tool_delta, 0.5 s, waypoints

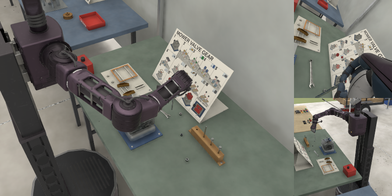R 122 851 891, 1 100 7, 4 -8 100, 0, tips 15 30 90, 16 44 92, 5 38 54, -8 35 48, -18 35 44. Base. Camera 1080, 1 70 71, 100 -1 0

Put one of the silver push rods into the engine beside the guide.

R650542455499506435500t501505498i500496498m500500500r500500500l500500500 B500500500
